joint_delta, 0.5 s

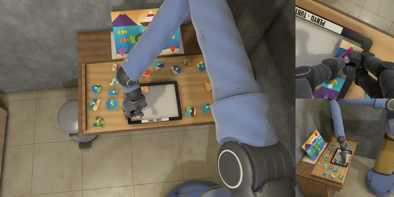R joints 19 94 -68 119 -43 -18 91, 330 -629 66, 0 1 -100, 96 29 0, 0, tips 0 -11 177, 15 15 179, -15 8 177. Torso joints 914. Base. Camera 322 -210 1348, -5 -35 -94, -99 14 0

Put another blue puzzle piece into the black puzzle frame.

R497492497493505496498500t500503499i500494498m500500500 B500500500
